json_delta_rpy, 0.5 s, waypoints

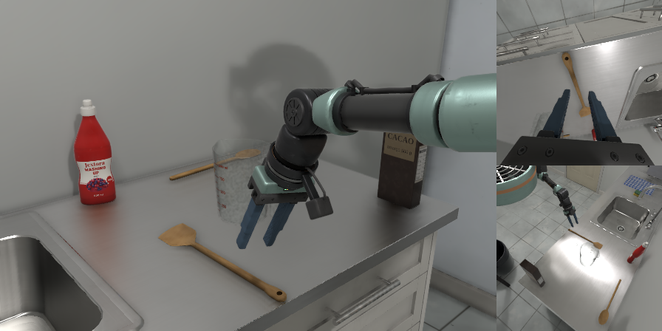R 466 -92 96, 26 -33 -91, 93 34 14, 36. Camera 542 569 464, -9 -93 -35, -100 9 0

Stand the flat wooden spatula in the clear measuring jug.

{"arm": {"position": {"x": 6.1, "y": -28.7, "z": -34.4}, "rotation": {"roll": -6.6, "pitch": 5.8, "yaw": 17.0}}}
